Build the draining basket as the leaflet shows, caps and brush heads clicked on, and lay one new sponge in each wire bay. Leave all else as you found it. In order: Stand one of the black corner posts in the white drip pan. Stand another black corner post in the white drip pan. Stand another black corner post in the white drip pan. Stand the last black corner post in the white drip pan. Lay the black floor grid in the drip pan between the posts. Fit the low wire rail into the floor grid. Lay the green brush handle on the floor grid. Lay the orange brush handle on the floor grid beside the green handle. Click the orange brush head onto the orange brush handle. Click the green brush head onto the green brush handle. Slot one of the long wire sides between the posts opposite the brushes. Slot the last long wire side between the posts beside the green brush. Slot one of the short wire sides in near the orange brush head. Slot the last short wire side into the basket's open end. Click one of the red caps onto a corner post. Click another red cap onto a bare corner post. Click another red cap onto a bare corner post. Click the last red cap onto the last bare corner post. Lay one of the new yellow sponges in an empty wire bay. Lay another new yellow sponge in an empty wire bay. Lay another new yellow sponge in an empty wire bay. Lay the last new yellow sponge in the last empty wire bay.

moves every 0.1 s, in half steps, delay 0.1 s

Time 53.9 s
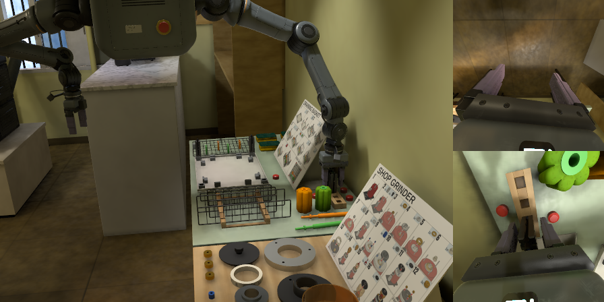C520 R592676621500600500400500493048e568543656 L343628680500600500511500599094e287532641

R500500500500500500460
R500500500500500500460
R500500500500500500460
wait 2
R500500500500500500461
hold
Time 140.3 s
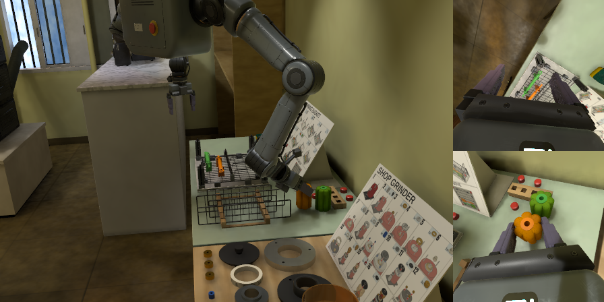C520 R562666599563565543557500418053e550559549 L445628734500600500591500542094e383532762

R495438566
R490434573503500503500
R473438577508506509500
R453448575513512515500e506512516
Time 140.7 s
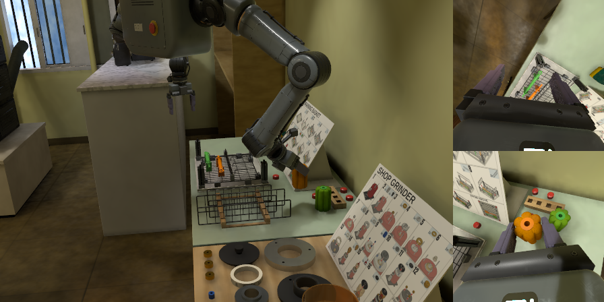C520 R560652614562565543556502417053e554554548 L445628734500600500591500542094e383532762

R429468569520518525500e496528524
R416484559527524532500e479538515
R404496550529528538500e464546506
R399502547529528538500e454550504
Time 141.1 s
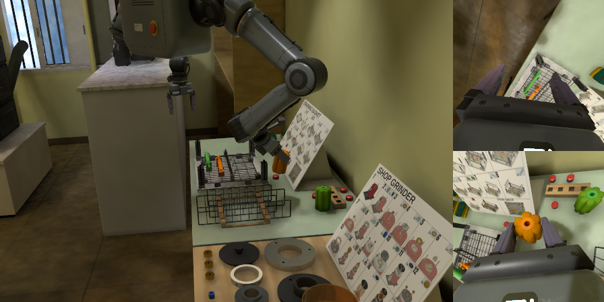C520 R543646628554570546539527412053e553559552 L446628734500600500591500542094e383532762

R403502549530530540500e451548507
R406500556529530541500
R417502569527530542500
R432502582526532544500 L503500500500500500460
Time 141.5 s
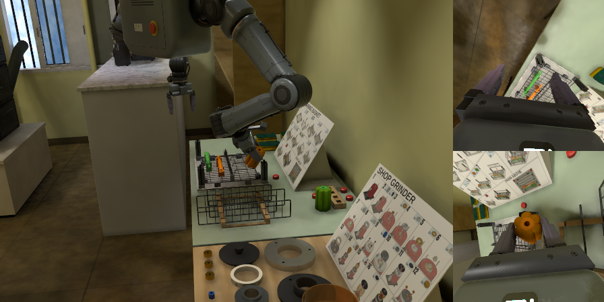C520 R522646640543575551506553416053e542570554 L445628734500600500591500542094e383533762

R447500593523532543500 L519500498500502500460
R454500598520532543500 L542500494500506500460
R456500598516532544500e489530553 L568500488500510500500e572530516
R456500598514532545500 L585500484500512500460e602522523
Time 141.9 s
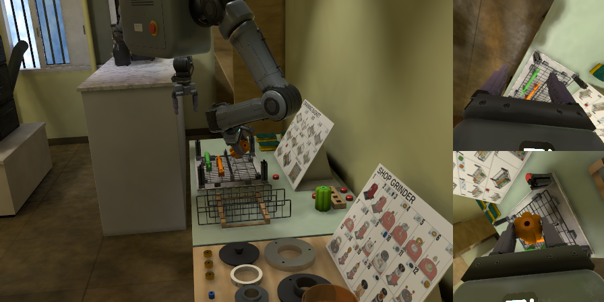C520 R510647661530578554466562429053e537579563 L452628733500600500592500539074e387535763

R459500598511534545500 L600500483500514500460e620508523
R458500597511534545500 L603498483500516500460e627492519
R455500597511532545500 L603498483500516500468e630478512
R455500597510532546500 L603500483500516500500e628468504
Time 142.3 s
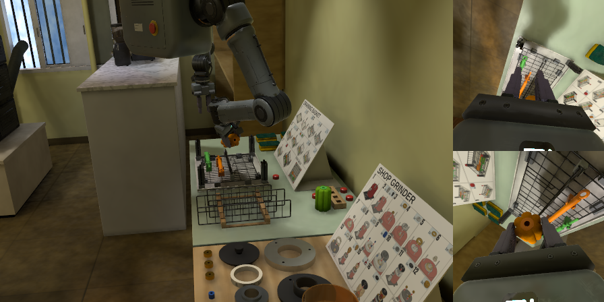C520 R500647683517582555430550448053e531586574 L474628729500600500596500528023e412537768

R455500599511534548500 L604500482500516500500e624464494
R455500599513534547500 L603500483500514500500e615470483
R456500598511534545500 L601508484502514499500e599490473
R458504597510532544500 L595522484502514499500e586508466
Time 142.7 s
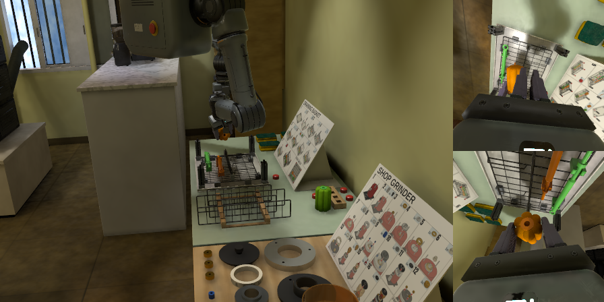C520 R490647705503580559407524473053e513593584 L497628725500600500599500517012e440531766

R464532579509526536500 L575552485500512500500
R475558554506518526500 L552580491500508500500
R486566524503508513500 L526596494499504498500
R498560507 L506604498
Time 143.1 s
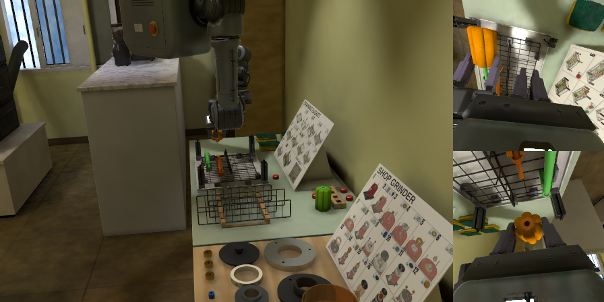C520 R483655721495577563400500491053e497596596 L512641723499600500600501509012e456536758

R502546499 L497606500
R500532497 L497604500
R499526498 L498592501
R500524500 L497576503
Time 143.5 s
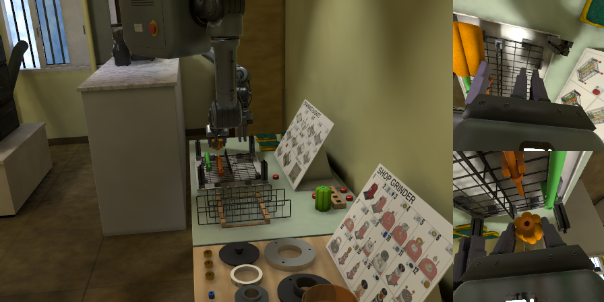C520 R483664721495577564400500491053e496595599 L512664723500600500600500509012e459549750

R500514500 L498558501
R502504499 L497540500
L499520498
L500506500
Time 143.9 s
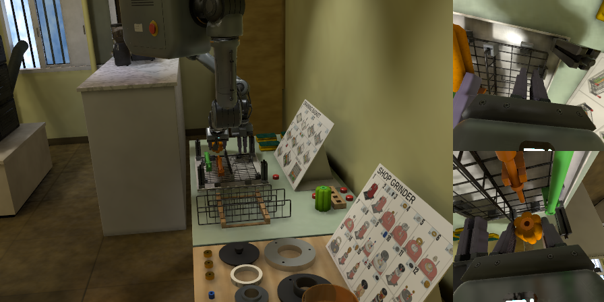C520 R483667721495577564400500491053e496595600 L512676723500600500600500509012e460556744

hold
hold
hold
R498504501501502502500 L500510500
R497508503 L500520503
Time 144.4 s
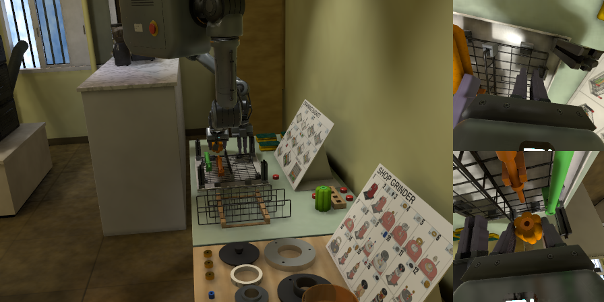C520 R483667721495577564400500491053e496595600 L512676723500600500600500509012e460557743

R497510503 L498522501
R498510501 L500520500
R500508500 L500514500
R500510500 L500510500
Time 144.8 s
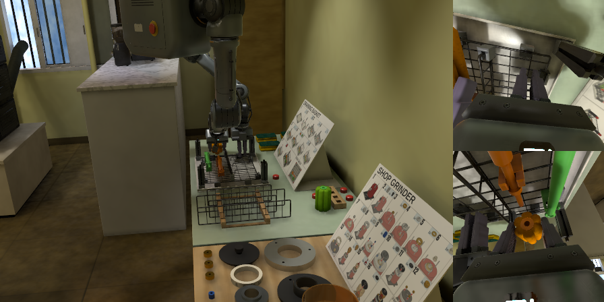C520 R483669721495576564400500492053e495595601 L512681723500600500600500509012e461560740

R500510500 L500510500
R501508502 L500512500
R504506499 L500518500
R507502499 L500520500
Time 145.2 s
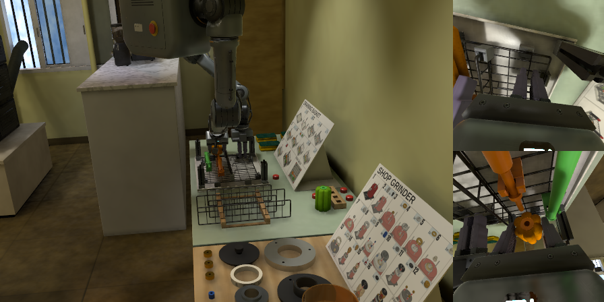C520 R483671721495576564400500492053e495595602 L512681723500600500600500509012e461560740

R509500498 L500522500
R507502496
R505502491
R506502485
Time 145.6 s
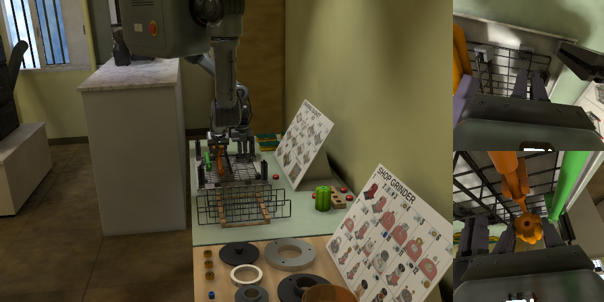C520 R484671721494576564400500492053e496595602 L512681723500600500600500509012e461560740

R506504482
R504508483
R503510485
R502510483
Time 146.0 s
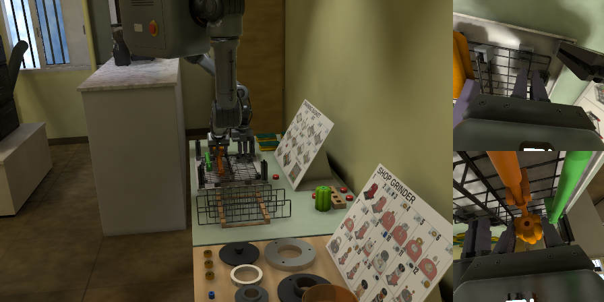C520 R484672719494576565400500492053e496595600 L512681723500600500600500509012e462560740

R500508487
R498506491
hold
hold
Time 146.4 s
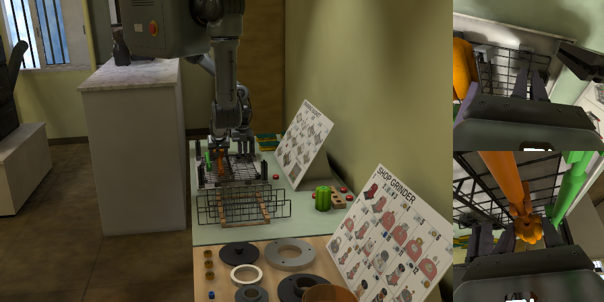C520 R484674717495576564400500492053e496595598 L512681723500600500600500509012e461560740

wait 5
R499500496
R498500494497498500500
R498502491
R498502488
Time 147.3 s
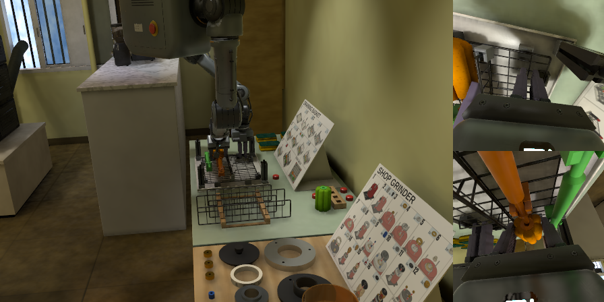C520 R484674716495577564400500492053e496595599 L512681723500600500600500509012e461560740

R499502486
R500500484
R499500483
R499500480
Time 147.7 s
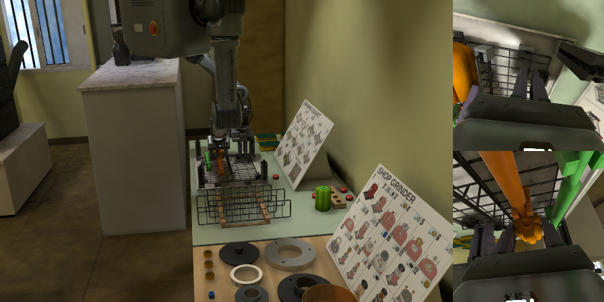C520 R484674714495577564400500492053e496596596 L512681723500600500600500509012e461560740

R499502480
R499502480
R499502480
R499502480
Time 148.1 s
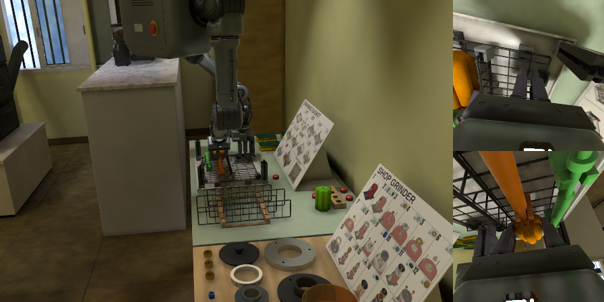C520 R485674712494577564400500491053e497596594 L512681723500600500600500509012e461560740

R500502474
R500504469
R500506466
R503506469
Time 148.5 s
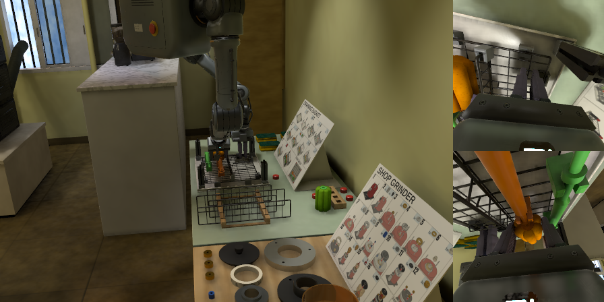C520 R484674710494576565400500491053e497596591 L512681723500600499600500509012e461560739

R503508466
R504508461
R504508461
hold
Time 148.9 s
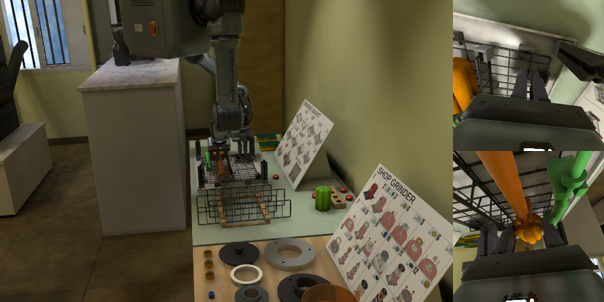C520 R484674709494575566400500491053e497595590 L512681723500600499600500509012e462560739

hold
R504510458 L497524500
R504512455 L497528500
R504512455
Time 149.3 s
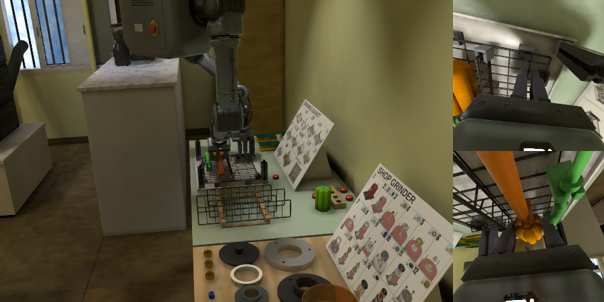C520 R485674708494575566400500491053e497595589 L512681723500600499600500509012e462560739

R504514455
hold
hold
hold
R502506480496500498500
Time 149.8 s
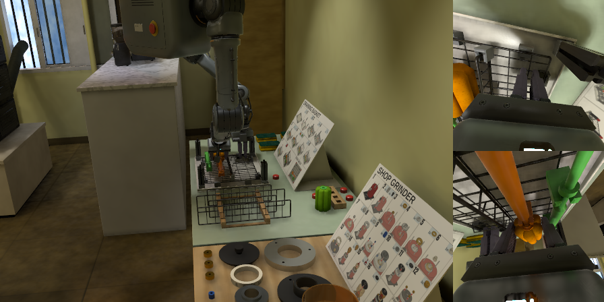C520 R485674707494575566400500491053e497595587 L512681723500600499600500509012e462560739

R499502496500500500510
R499500498500500500505
hold
hold
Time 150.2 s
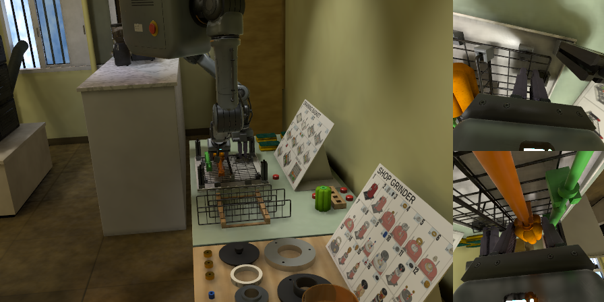C520 R485674707494575566400500491053e497595588 L512681723500600499600500509012e461560739

hold
hold
L497526500
R502500499 L499514498
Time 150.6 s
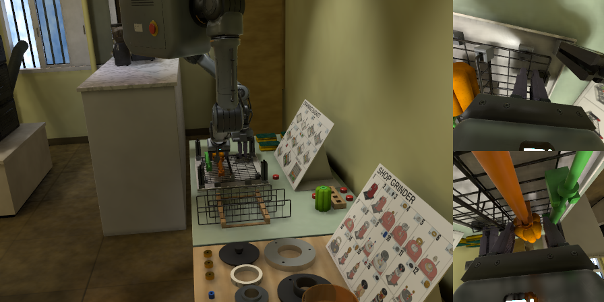C520 R484674707494575566400500491058e497595588 L512681723500600500600500509012e462560739

L500502500500500500500
L500500500
R500496500 L500498500
R500482500 L500482500
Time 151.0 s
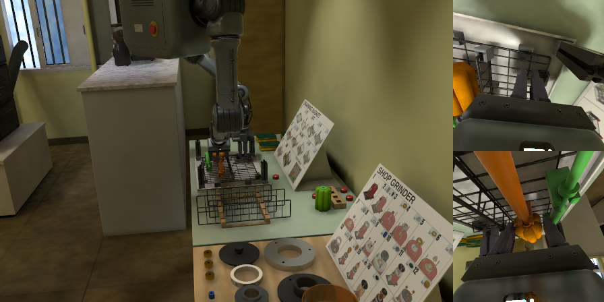C520 R485674707494575566400500491058e497596588 L512681723500600500600500509012e461560740

R500466500 L500464500
R502456499 L500452503
R505454493499496498500 L500442500
R517458473495488494500 L500422497e494454536
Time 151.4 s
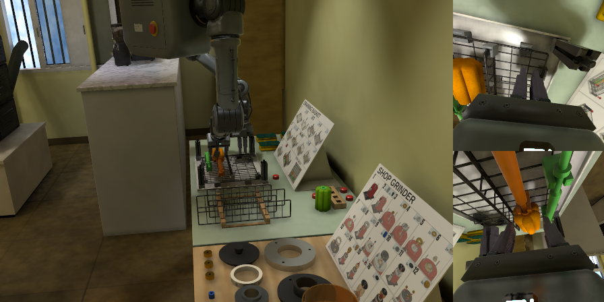C520 R485667707494575566400500491058e497595585 L512674723500600500600500509012e460556744

R533464452490480488500 L501408494
R549470434486470480500 L503412469
R558470419484464477500 L502428439
R563470409482462476500 L503458412
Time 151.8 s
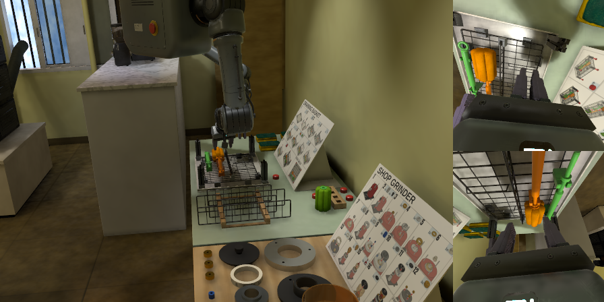C520 R491658697492580560403509476058e506593576 L512655720500600500600500509012e458547752

R564470408482462476500 L503486397
R564470411482460476500 L501500391
R562470412481460477500 L502502392
R564468411481460477500 L503500397e545518445
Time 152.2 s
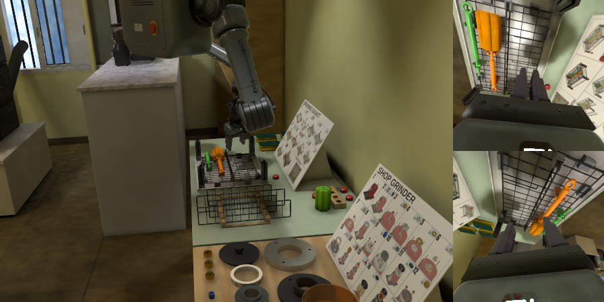C520 R505651677493588546418521447058e520587565 L513650699500600500600500509012e465549745

R564468411481460480500 L502500405
R564470411482458484500 L501500426
R564470411481456487500 L499502452
R561468411480456488500e592436489 L499502477
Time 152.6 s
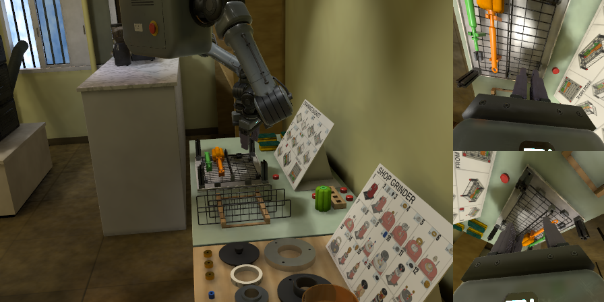C520 R519643657495595532442524422058e532579558 L513650678500600500600500509012e473553734

R561468411480456491500e607414492 L501500494
R566468410478456492500e598402487
R564468408478456492500e580400484
R560468412480458491500e562400480
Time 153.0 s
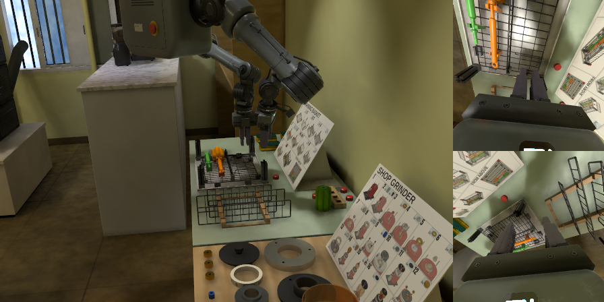C520 R533635638496599516474515405058e553561555 L513650675500600500600500509012e475554732

R556470420481462492500e545410479
R544478438485470494500e526434484
R528486459490480498500e515454487
R513492481496490498500
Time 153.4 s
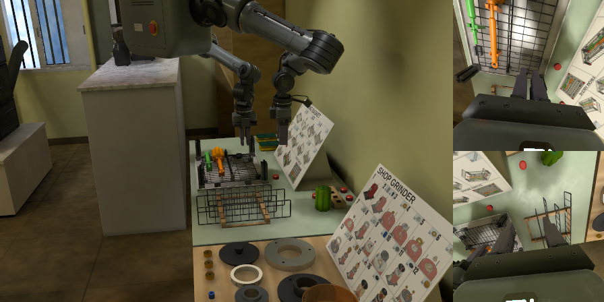C520 R546629620499600502502502400058e563542550 L514650675500600500600500509012e475554732

R506498495
hold
hold
B500500499
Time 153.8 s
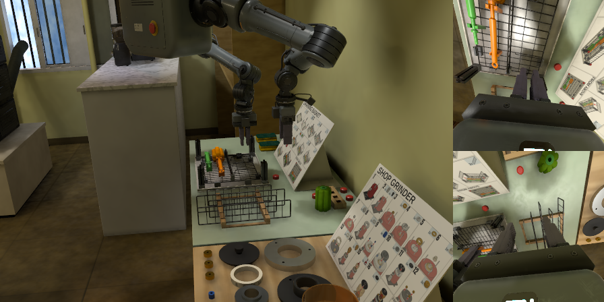C520 R547628618500600500507500400058e564539549 L513650675500600500600500509012e475554732

B502499492
B507497478
B511495461
B515492448
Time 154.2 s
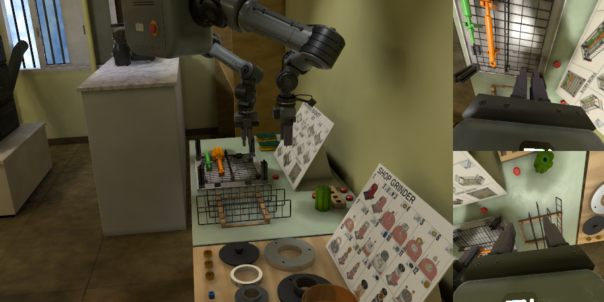C520 R548628614500600500502500400058e562539546 L517650673500600500600500504012e479554731

B517491439
B518490433
B519490432
B518491435
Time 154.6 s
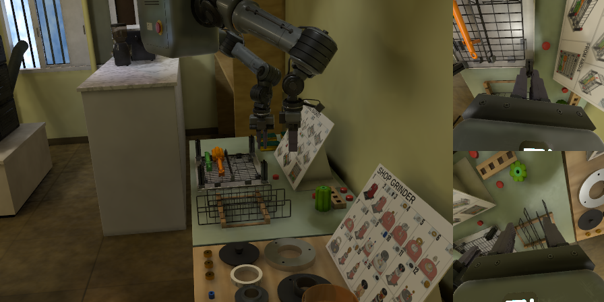C520 R551628597500600500483500401058e553539529 L532650661500600500599500485012e504553726

B516492442
B513493453
B509495467
B505498483
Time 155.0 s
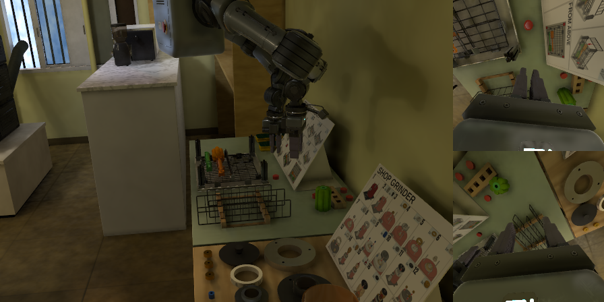C520 R551628582500600500467500406058e540539514 L543650648500600500595500468012e528554716

B503500491
B504500486
B509500471
B514499455
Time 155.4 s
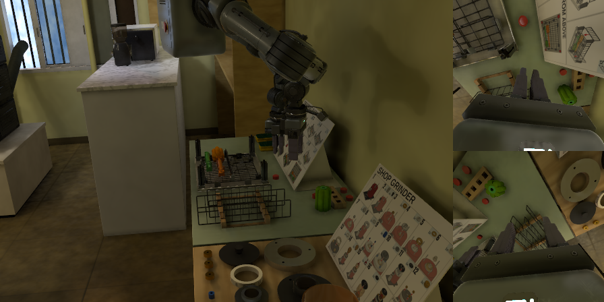C520 R550628579500600500462500407058e536539510 L545650645499600500593500464012e534554713

B518499443
B520499435
B521499432
B521498433
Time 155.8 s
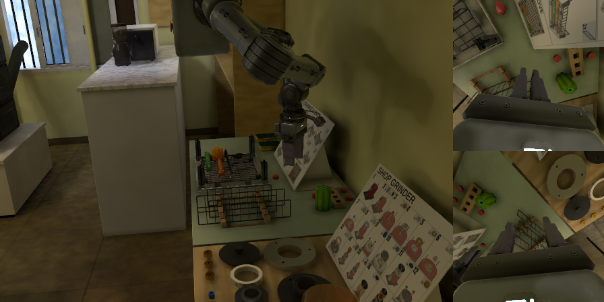C520 R546628566500600500446500416058e521539502 L553650633500600500585500448012e553554703

B519498437
B516499446
B513500458
B508500473
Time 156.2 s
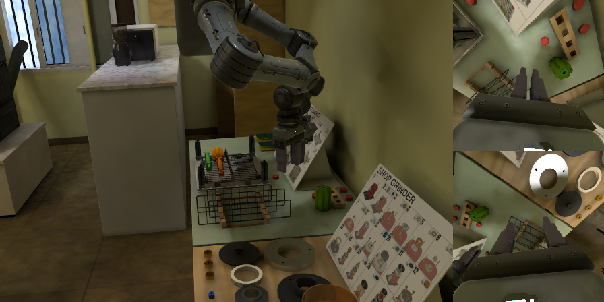C520 R540628554500600500431500428058e500539496 L560650618499600500573500432012e575554684

B503500489
hold
hold
hold
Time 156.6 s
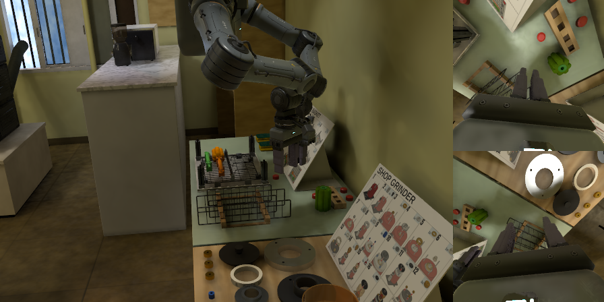C520 R539628553500600500429500429058e498539495 L560650616499600500572500431012e577554682

hold
hold
hold
L505502496496510493540
L511504491494520484540
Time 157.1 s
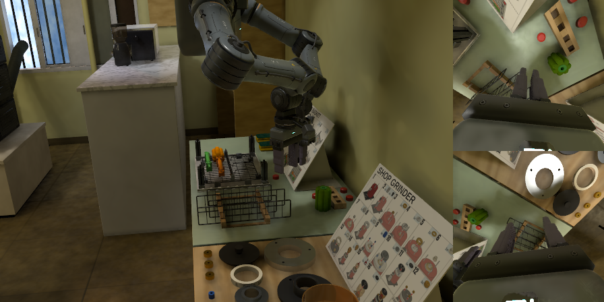C520 R539628553500600500429500429058e498539495 L560650616500600500572500431012e577554682

L517506486491532474540
L522506479488544466540
L523506478487548462539
L526506478487550459500e512476495
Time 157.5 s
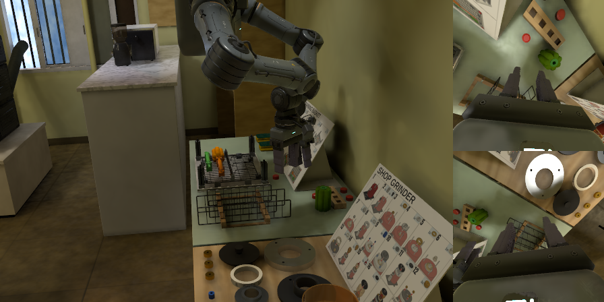C520 R539628553500600500429500429058e498539495 L564651613517598491552483416042e578552682

L524506475487550459500e514466486
L525504474488550458500e510470481
L525502477493546454500e503484479
L522502479496542451500e496492470
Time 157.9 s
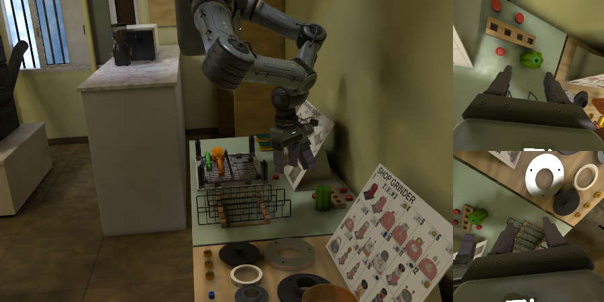C520 R539628553500600500429500429058e498539495 L569652608540587471508466406067e580546679

L517502483499532462500e493494467
L514500489501520470500e492496468
L512500490502514475500e490500472
L508500488502514477500e490514490
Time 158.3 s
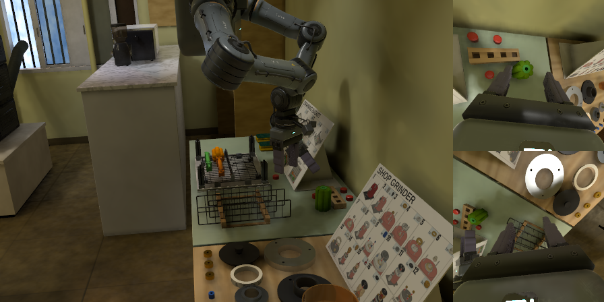C520 R539628553500600500429500429058e498539495 L574653604556572459475468409067e579545673

L505502488501516479500e489542527
L508502491501514476500e481564552
L509500495502514475500e470572551
L509500492501514476500e465564536
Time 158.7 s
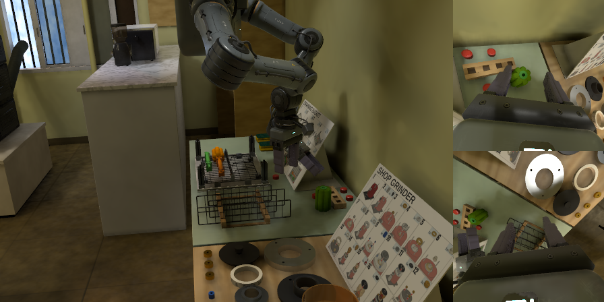C520 R539628553500600500429500429058e498539495 L575653602563563454460475412067e576553677

L511500491501514476500e464554519
L511500488501518470500e459550510
L513500487504522463500e453554505
L510504487504520463500e451552504
